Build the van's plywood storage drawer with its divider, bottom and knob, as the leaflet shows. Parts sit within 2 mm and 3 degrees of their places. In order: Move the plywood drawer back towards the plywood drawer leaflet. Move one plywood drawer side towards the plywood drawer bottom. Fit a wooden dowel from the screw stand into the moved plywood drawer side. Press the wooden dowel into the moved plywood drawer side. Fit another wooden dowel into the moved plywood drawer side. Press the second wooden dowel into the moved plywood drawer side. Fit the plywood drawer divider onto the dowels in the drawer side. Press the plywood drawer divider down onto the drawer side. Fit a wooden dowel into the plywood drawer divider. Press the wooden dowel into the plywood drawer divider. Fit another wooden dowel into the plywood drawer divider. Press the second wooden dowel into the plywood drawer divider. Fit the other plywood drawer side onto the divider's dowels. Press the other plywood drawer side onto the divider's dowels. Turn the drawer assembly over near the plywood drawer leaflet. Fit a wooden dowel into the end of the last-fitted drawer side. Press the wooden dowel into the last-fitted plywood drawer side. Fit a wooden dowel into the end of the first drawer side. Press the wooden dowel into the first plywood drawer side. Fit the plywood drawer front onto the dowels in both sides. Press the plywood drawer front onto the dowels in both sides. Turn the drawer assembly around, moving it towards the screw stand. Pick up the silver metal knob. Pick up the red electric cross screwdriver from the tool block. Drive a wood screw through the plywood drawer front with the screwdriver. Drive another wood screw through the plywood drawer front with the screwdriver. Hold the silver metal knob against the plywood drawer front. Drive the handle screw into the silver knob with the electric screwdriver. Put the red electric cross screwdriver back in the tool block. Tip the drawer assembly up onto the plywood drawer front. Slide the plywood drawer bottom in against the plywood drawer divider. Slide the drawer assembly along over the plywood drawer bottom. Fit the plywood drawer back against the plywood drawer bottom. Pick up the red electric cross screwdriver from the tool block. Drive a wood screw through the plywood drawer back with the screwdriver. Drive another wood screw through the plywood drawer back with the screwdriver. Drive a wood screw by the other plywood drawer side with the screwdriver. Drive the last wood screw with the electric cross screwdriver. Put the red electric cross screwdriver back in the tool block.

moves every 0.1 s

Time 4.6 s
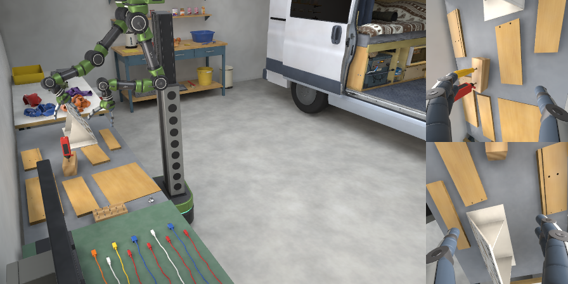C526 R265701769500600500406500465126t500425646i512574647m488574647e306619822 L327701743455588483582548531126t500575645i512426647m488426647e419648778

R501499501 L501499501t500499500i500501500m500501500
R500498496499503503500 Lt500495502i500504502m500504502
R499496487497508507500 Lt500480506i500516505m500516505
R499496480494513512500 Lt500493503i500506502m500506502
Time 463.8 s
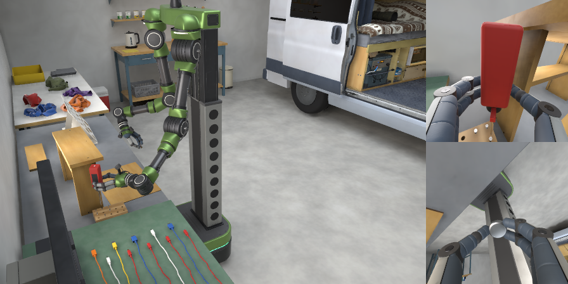C526 R382745747557582502515487598020t500480645i512518645m488518645e436672769 L367715588401509494494500600035t500525644i512473646m488473646e457667641

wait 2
L502500501
L503501501
L503501501
hold
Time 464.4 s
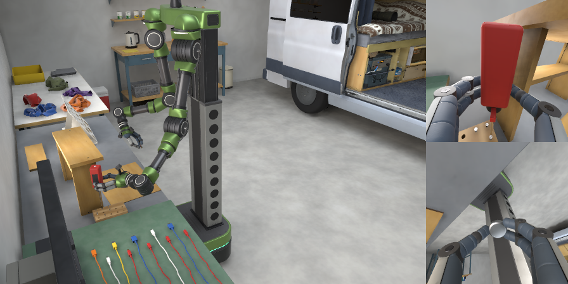C526 R382745747557582502515487598020t500480645i512518645m488518645e436672769 L368716588401509494494500600035t500525644i512473646m488473646e458667641

hold
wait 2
L500501501
L500503501
L500505501
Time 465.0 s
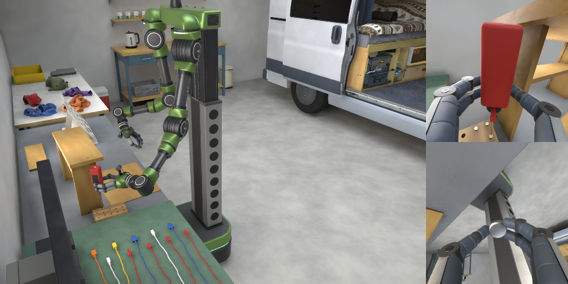C526 R382745747557582502515487598020t500480645i512518645m488518645e436672769 L368717587401509494494500600035t500525644i512473646m488473646e457667640

L501505501
L501504501
L501504501
hold
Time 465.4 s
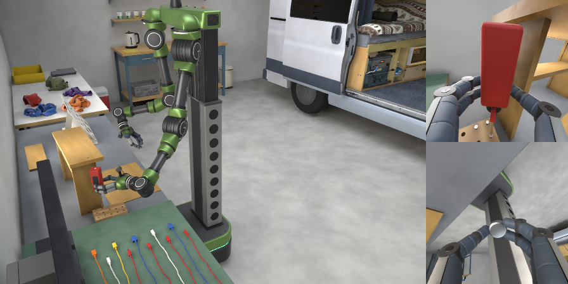C526 R382745747557582502515487598020t500480645i512518645m488518645e436672769 L368719587401509494494500600035t500525644i512473646m488473646e457666638

L501502501
hold
hold
hold
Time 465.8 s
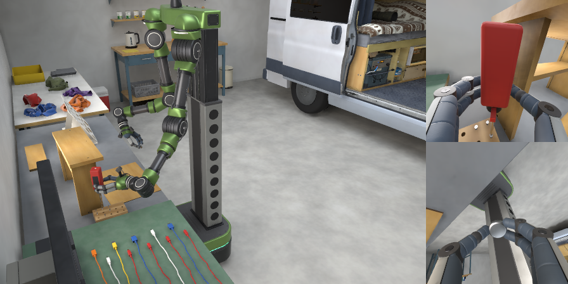C526 R382745747557582502515487598020t500480645i512518645m488518645e435672769 L368719587401509494494501600035t500525644i512473646m488473646e456666638

hold
L501494501
L501488501
L501483501t500460478i500538483m500538482
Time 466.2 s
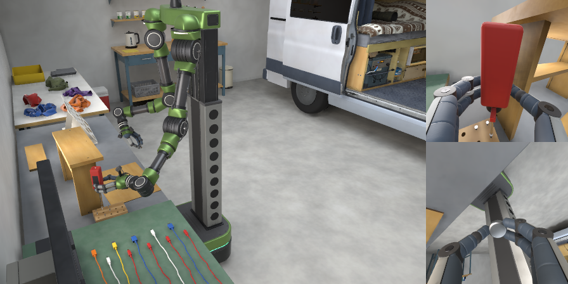C526 R382745747557582502515487598020t500480645i512518645m488518645e436672769 L368718587401509494494500600035t500525644i512473646m488473646e457667639

L501481501
L501481501
L501481502
L501480502
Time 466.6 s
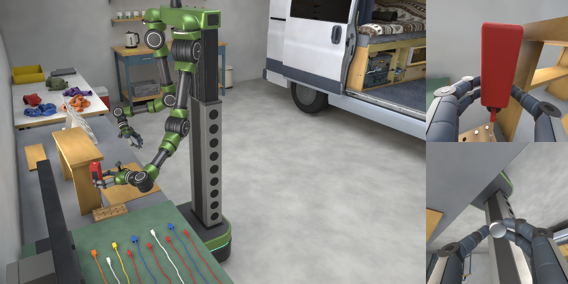C526 R382745747557582502515487598020t500480645i512518645m488518645e436672769 L368711587401509494494500600035t500525644i512473646m488473646e459668643

L500478501
L500477501
L500478501
L501484501
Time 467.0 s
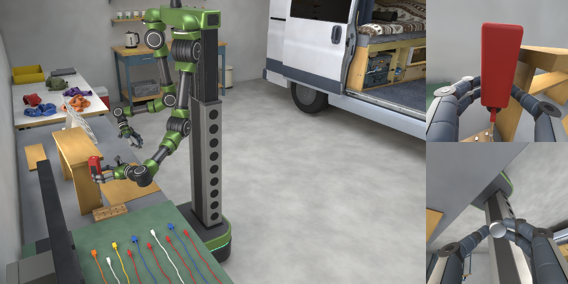C526 R382745747557582502515487598020t500480645i512518645m488518645e436672769 L368704587401509494494500600035t500525644i512473646m488473646e460670646

L501491501
L501496501
hold
hold
L504492494500499500500
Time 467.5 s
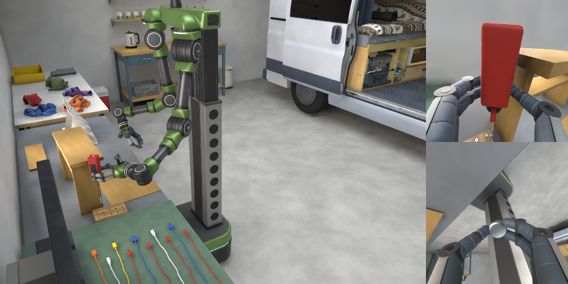C526 R382745747557582502515487598020t500480645i512518645m488518645e436672769 L368703587401509494494500600035t500525644i512473646m488473646e461670647

L509485486500497500500
L515474475500496500500
L519466467500495500500
L522459459499494499500
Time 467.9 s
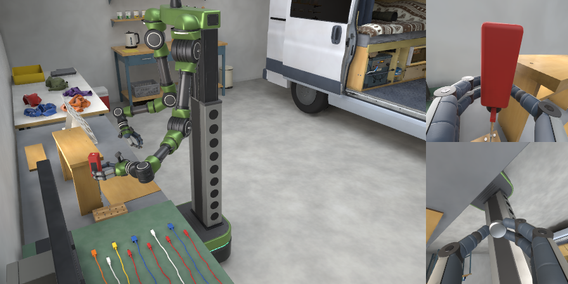C526 R382745747557582502515487598020t500480645i512518645m488518645e436672769 L372695580401509490490500599035t500525644i512473646m488473646e462670645

L524455454499493499500
L526453452499493499500
L526453452500493500500
L526453452500493500500
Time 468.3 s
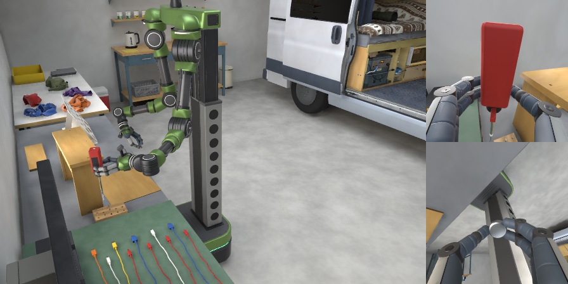C526 R382745747557582502515487598020t500480645i512518645m488518645e436672769 L381680563402511482482501598035t500525644i512473646m488473646e463667638

L525454453499493499500
L524457457499493499500
L521462463499494500500
L516471473500495500500
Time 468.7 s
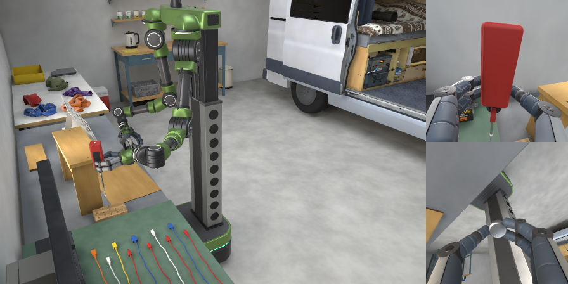C526 R382745747557582502515487598020t500480645i512518645m488518645e436672769 L389665546404512474474502597035t500525644i512473646m488473646e464663629

Rt500541474i500467483m500467482 L511479481
L506487491
L503492496499499500500
hold
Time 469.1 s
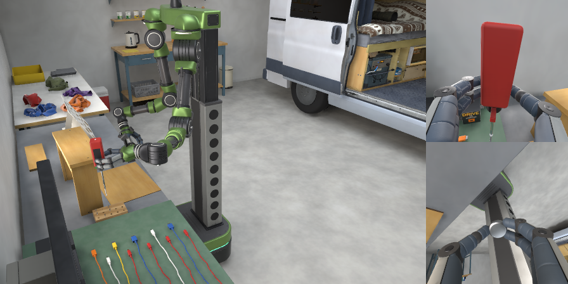C526 R382745747557582502515487598020t500481644i512518645m488518645e436672769 L392660541405512471471502596035t500525644i512473646m488473646e465661625

hold
hold
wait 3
L500498503
hold
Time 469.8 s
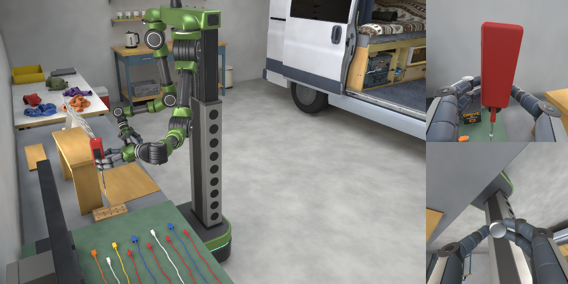C526 R382745747557582502515487598020t500481644i512518645m488518645e436672769 L392660541405512471471502596035t500525644i512473646m488473646e465661625

hold
hold
hold
L501498502 B502493500
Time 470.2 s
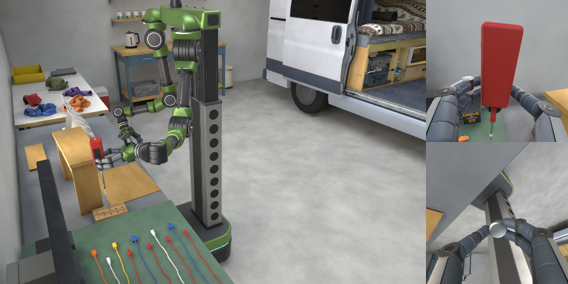C526 R382745747557582502515487598020t500481644i512518645m488518645e436672769 L392660541405512471471502596035t500525644i512473646m488473646e465662625

Lt500460479i500538482 B505480500
B509466500
B512455500
B514447499
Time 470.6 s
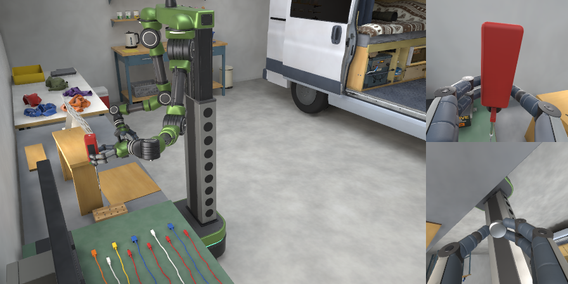C526 R371744759557582502515487598020t500481644i512518645m488518645e426672778 L381660553405512471471502596035t500525644i512473646m488473646e455662636

B515443499
B515443500
B513448500
B511455500
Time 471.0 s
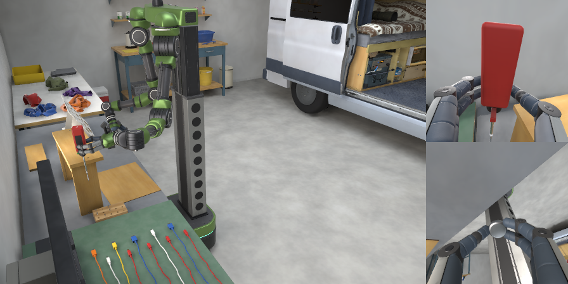C526 R353745778557582502515487598020t500481644i512518645m488518645e409672797 L362660572405512471471503596035t500525644i512473646m488473646e438662654

B509465499
B506478500
B503491500
hold
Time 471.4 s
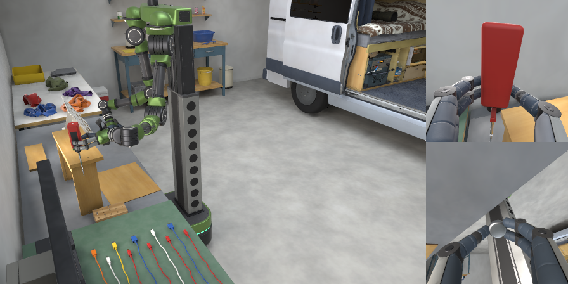C526 R347745784557582502515487598020t500481644i512518645m488518645e401672805 L356659579405512471471503596035t500525644i512473646m488473646e430662662

hold
hold
hold
hold
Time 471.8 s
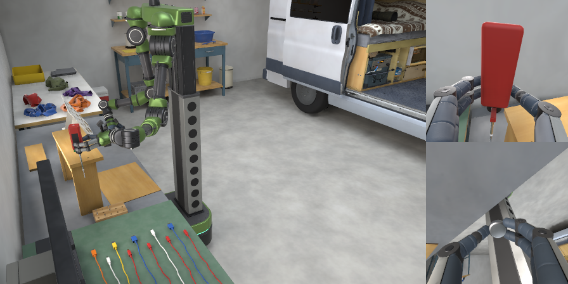C526 R348744783557582502515487598020t500481644i512518645m488518645e401672805 L358660577405512471471502596035t500525644i512473646m488473646e430662662

hold
hold
hold
hold
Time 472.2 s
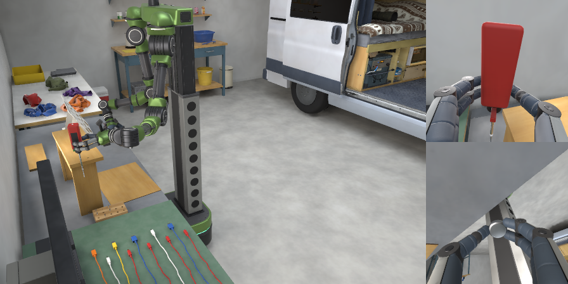C526 R348745784557582502515487598020t500481644i512518645m488518645e401672805 L357660578405512471471502596035t500525644i512473646m488473646e430662662

L501488504500499500500
L500476507500498500500
L499461513499496499500
L499451519499494499500
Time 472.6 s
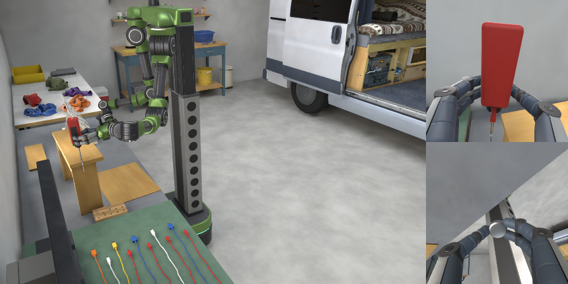C526 R348745783557582502515487598020t500481644i512518645m488518645e401672805 L357651580406512468468503595035t500525644i512473646m488473646e430663663

L500447530500491500500
L502451540500488502500
L504471545501488504500
L505492543500490504500
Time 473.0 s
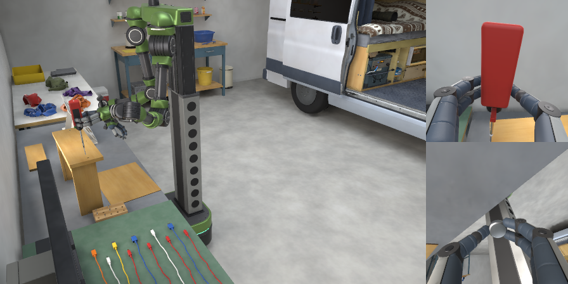C526 R348745783557582502515487598020t500481644i512518645m488518645e401672805 L358638592411511455455501589035t500525644i512473646m488473646e431668675

L504509530500494503500
L502515517500497502500
L501512506
L501507502
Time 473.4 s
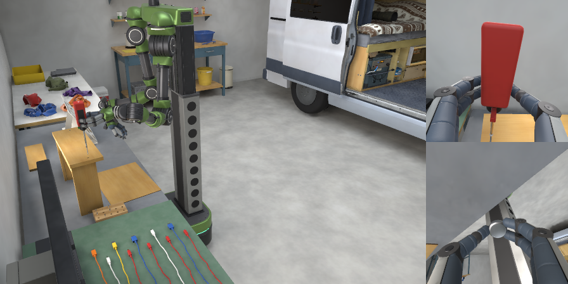C526 R348745784557582502515487598020t500481644i512518645m488518645e401672805 L358642598413509452452500587035t500525644i512473646m488473646e433671686

hold
hold
hold
L500502502
L500506502
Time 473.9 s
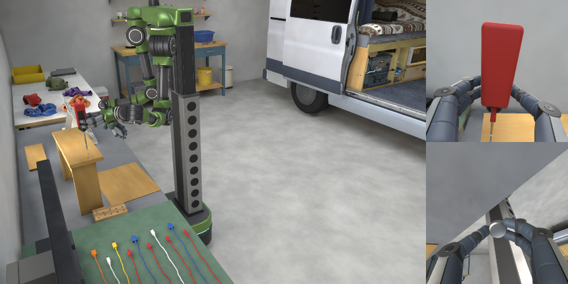C526 R348745784557582502515487598020t500481644i512518645m488518645e401672805 L358643598413509452452500588035t500525644i512473646m488473646e433671687

L500508502
L500507501
L500506501
L501505501
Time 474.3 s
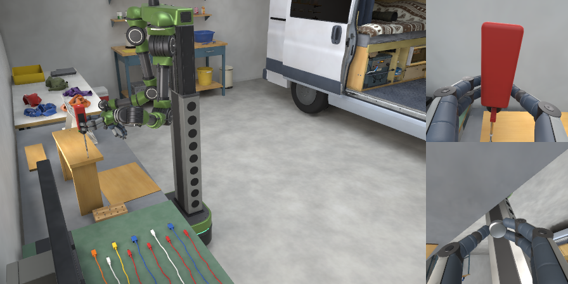C526 R348745783557582502515487598020t500481644i512518645m488518645e401672805 L358646598413509452452500588035t500525644i512473646m488473646e433672688

L501503502
hold
hold
hold
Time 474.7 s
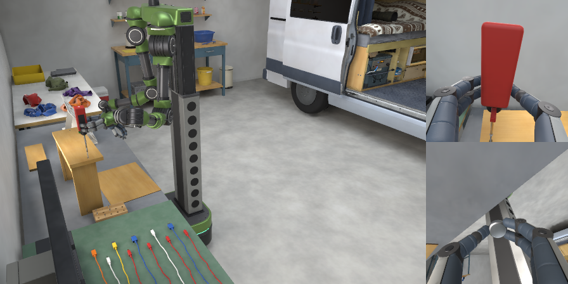C526 R348745784557582502515487598020t500481644i512518645m488518645e401672805 L358647598413509452452500588035t500525644i512473646m488473646e433672688

L501501501
L501504501
L501507501
L501507502
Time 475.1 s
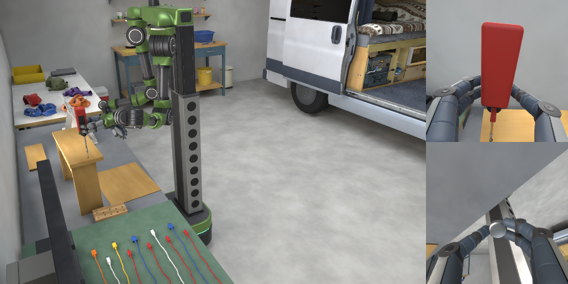C526 R348745783557582502515487598020t500481644i512518645m488518645e401672805 L358649598413509452452500588035t500525644i512473646m488473646e434672689

L501507502
L501507502
L501507501
L501508501
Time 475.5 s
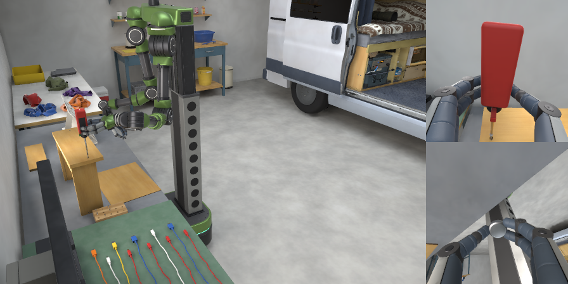C526 R348745784557582502515487598020t500481644i512518645m488518645e401672805 L358651598413509452452500588035t500525644i512473646m488473646e434672690

L500511501
L500513500
L500514500t500458475i500536484m500536484
hold
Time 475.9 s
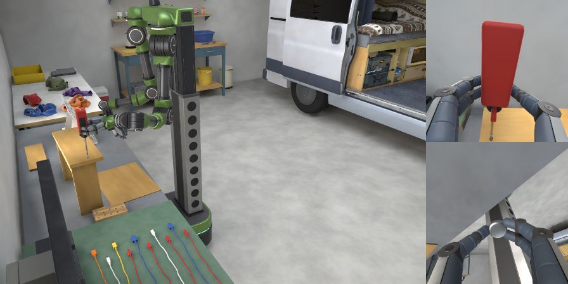C526 R348745784557582502515487598020t500481644i512518645m488518645e401672805 L358651599413507452451501587035t500525644i512473646m488473646e434672690

L500514499
hold
L500514498
L500514499
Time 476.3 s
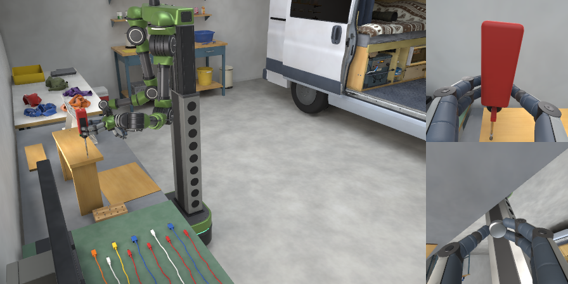C526 R348745784557582502515487598020t500481644i512518645m488518645e401672805 L358652599413507451451501587035t500525644i512473646m488473646e434672690

L500514499
L500514499
hold
L500514498
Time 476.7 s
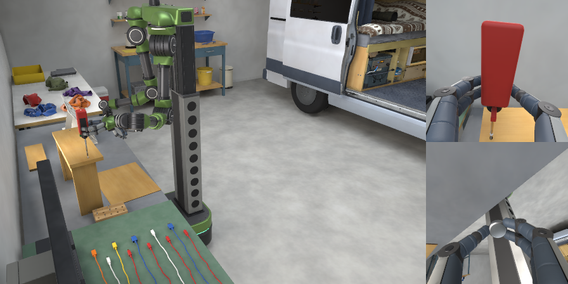C526 R348745784557582502515487598020t500481644i512518645m488518645e401672805 L358652599413507451451501587035t500525644i512473646m488473646e434672690

hold
L500514499
L500514499
L500514499
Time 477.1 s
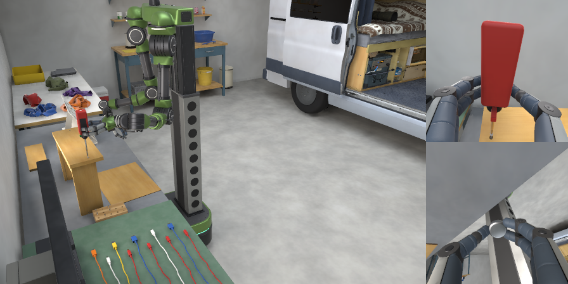C526 R348745784557582502515487598020t500481644i512518645m488518645e401672805 L358652599413507451451501587035t500525644i512473646m488473646e434672691

hold
L499514499
L499514499
L500514499
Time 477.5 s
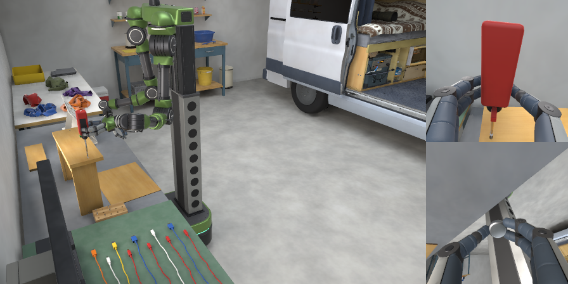C526 R348745784557582502515487598020t500481644i512518645m488518645e401672805 L358653599413507451451501587035t500525644i512473646m488473646e434672691

L500514499
L500514499
L500514499
L500515499
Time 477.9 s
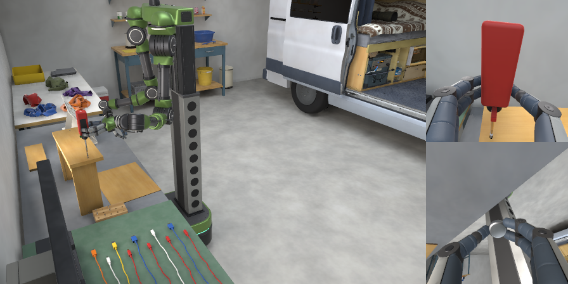C526 R348745784557582502515487598020t500481644i512518645m488518645e401672805 L358653599413507451451501587035t500525644i512473646m488473646e434672691

hold
hold
hold
L499515498
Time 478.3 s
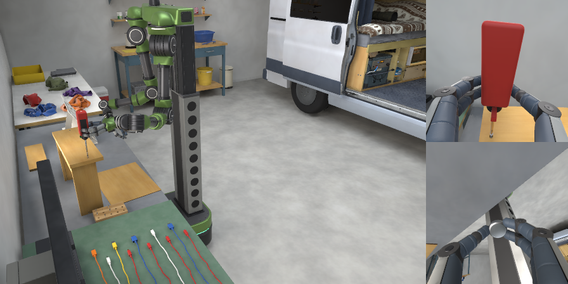C526 R348745784557582502515487598020t500481644i512518645m488518645e401672805 L358654599413507451451501587035t500525644i512473646m488473646e434672691

hold
hold
L500515499
hold
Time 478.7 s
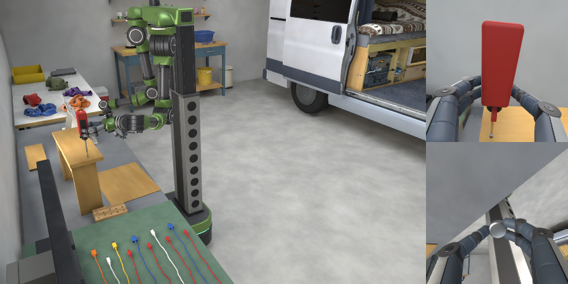C526 R348745784557582502515487598020t500481644i512518645m488518645e401672805 L358654598413507451451501587035t500525644i512473646m488473646e434672691

L500515499
hold
L500515499
hold
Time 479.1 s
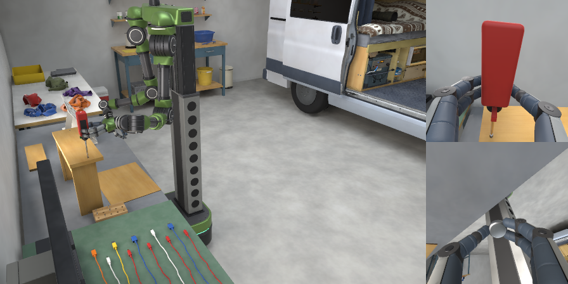C526 R348745784557582502515487598020t500481644i512518645m488518645e401672805 L358654599413507451451501587035t500525644i512473646m488473646e434672691

L500515499
hold
L500515499
hold
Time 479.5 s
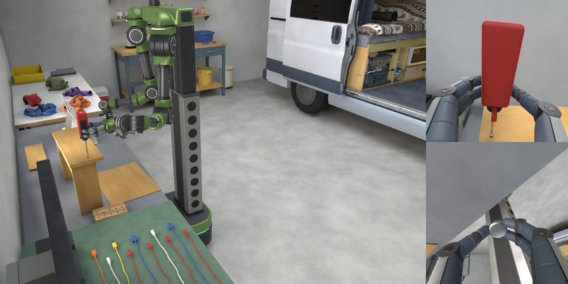C526 R348745784557582502515487598020t500481644i512518645m488518645e401672805 L358655599413507451451501587035t500525644i512473646m488473646e434672691

hold
hold
hold
L499514499
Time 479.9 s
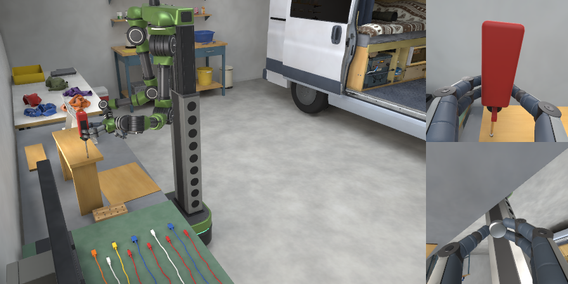C526 R348745784557582502515487598020t500481644i512518645m488518645e401672805 L358655599413507451450501587035t500525644i512473646m488473646e434672691

hold
hold
L500513499
hold
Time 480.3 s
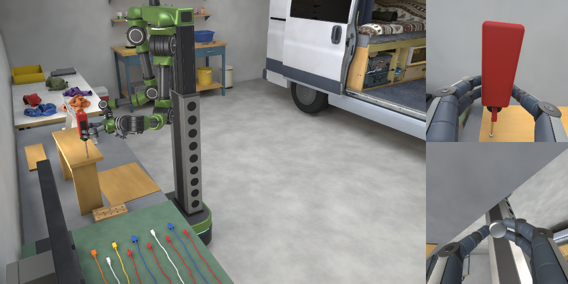C526 R348745784557582502515487598020t500481644i512518645m488518645e401672805 L358655598413507450450501587035t500525644i512473646m488473646e434672692

hold
L500511499
hold
hold
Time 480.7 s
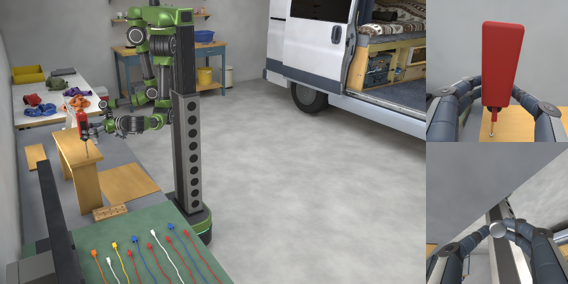C526 R348745784557582502515487598020t500481644i512518645m488518645e401672805 L358655598413507450450501587035t500525644i512473646m488473646e434672691

hold
hold
L500511500
L500512500
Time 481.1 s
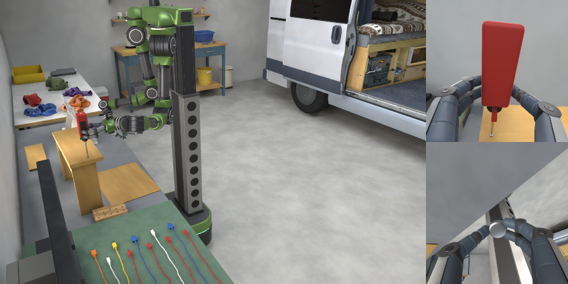C526 R348745784557582502515487598020t500481644i512518645m488518645e401672805 L358655598413507450450501587035t500525644i512473646m488473646e434672691

hold
hold
L500512499
L500513499
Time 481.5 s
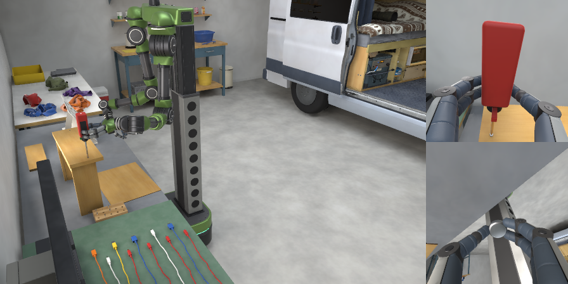C526 R348745784557582502515487598020t500481644i512518645m488518645e401672805 L358656598413507450450501587035t500525644i512473646m488473646e434672692

hold
hold
L500513499
hold
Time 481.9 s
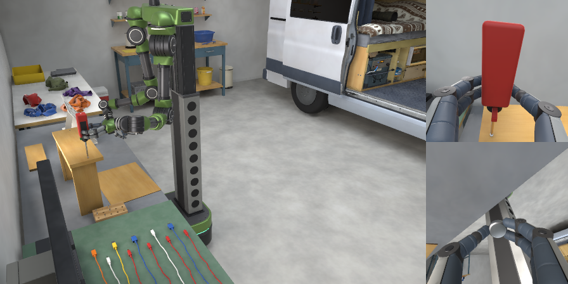C526 R348745784557582502515487598020t500481644i512518645m488518645e401672805 L358656598413507450450501587035t500525644i512473646m488473646e434672692

L500513499
hold
hold
hold
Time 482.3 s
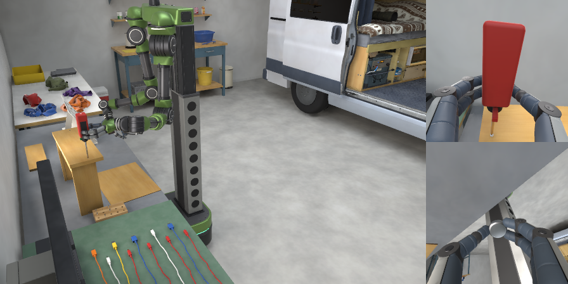C526 R348745784557582502515487598020t500481644i512518645m488518645e401672805 L358656598414507450450501587035t500525644i512474645m488474645e434672692

hold
hold
hold
hold
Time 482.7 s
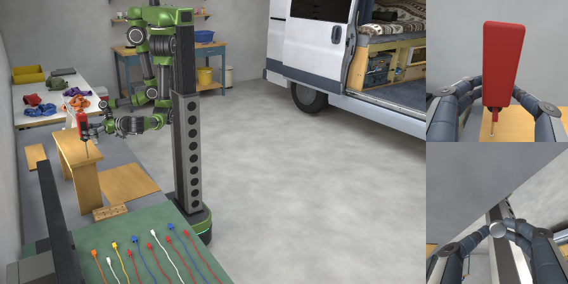C526 R348745784557582502515487598020t500481644i512518645m488518645e401672805 L358656598414507450450501587035t500526644i512474645m488474645e434672692

L500507500
L500500500
L500494500
L501488499
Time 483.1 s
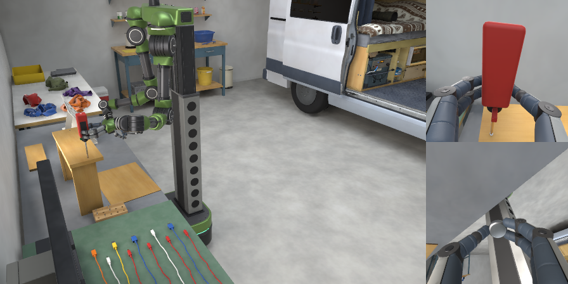C526 R348745784557582502515487598020t500481644i512518645m488518645e401672805 L358656598413509451451500587035t500525644i512474645m488474646e434672691

L503484496
L505483494
R501500502 L505487496
L504493498
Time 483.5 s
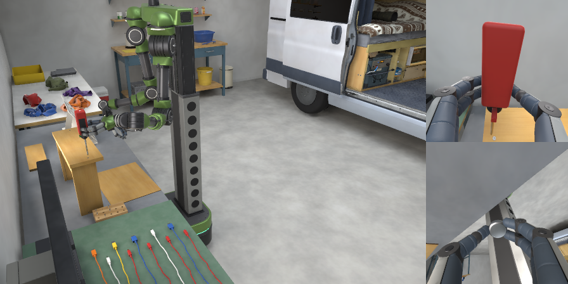C526 R348744783557582502515487598020t500481644i512518645m488518645e401672805 L359651596413510452452500587035t500525644i512474646m488473646e434672688

hold
hold
hold
hold
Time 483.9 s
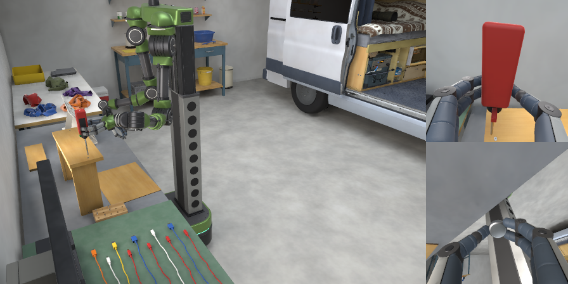C526 R348744783557582502515487598020t500481644i512518645m488518645e401672805 L359651595413509452452500588035t500525644i512474646m488473646e434671687

hold
L506494499
L513492495
L525500487
L535515480
